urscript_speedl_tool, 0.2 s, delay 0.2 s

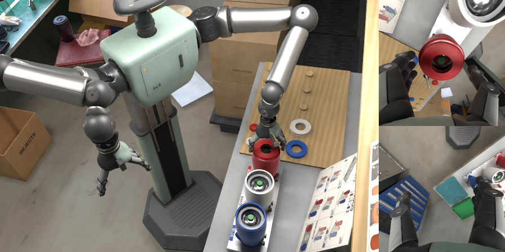R -312 933 607, -1 100 1, 78 0 62, 126, tips 0 -75 145, 23 74 147, 0 74 147, -23 74 147. L 156 1276 929, -1 100 0, -99 -1 -16, 110, tips 0 64 145, 23 -60 147, 0 -63 147, -23 -62 147. Base. Camera 2300, -10 76 64, 99 12 0

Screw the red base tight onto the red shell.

speedl(in_tool([0.000, 0.000, 0.000, 0.00, 0.00, 0.00]), a=5) # right
rq_move(0) # right
set_thumb([0.000, 0.000, 0.000]) # right
set_index([0.000, 0.000, 0.000]) # right
set_middle([0.000, 0.000, 0.000]) # right
set_ring([0.000, 0.000, 0.000]) # right
speedl(in_tool([0.001, -0.001, 0.002, 0.00, 0.00, -0.02]), a=5) # left
rq_move(38) # left
set_thumb([0.000, -0.007, 0.000]) # left
set_index([0.000, 0.000, 0.000]) # left
set_middle([0.000, 0.005, 0.000]) # left
set_ring([0.000, 0.000, 0.000]) # left
set_base([0.000, 0.000, 0.00])
